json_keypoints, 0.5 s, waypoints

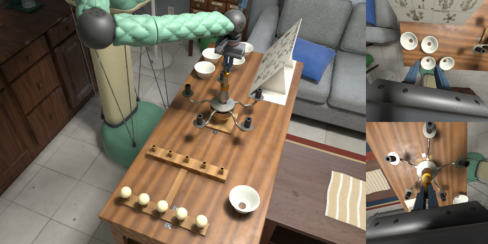R 730 -207 309, 0 0 -100, -99 -14 0, 6. L 591 235 352, 0 0 -100, 0 -100 0, 38. Camera 1131 -1228 1101, -36 60 -72, 85 52 1
{"right": {"points": [729.7, -207.1, 428.8, 742.8, -204.9, 308.8, 716.6, -208.5, 308.8]}, "left": {"points": [591.5, 235.4, 472.3, 591.3, 206.2, 352.3, 591.4, 264.5, 352.2]}}

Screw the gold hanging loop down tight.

{"right": {"points": [729.9, -205.7, 428.7, 760.8, -197.0, 308.7, 698.6, -213.8, 308.8]}, "left": {"points": [590.6, 235.7, 472.2, 591.3, 206.6, 352.2, 591.9, 264.8, 352.2]}}
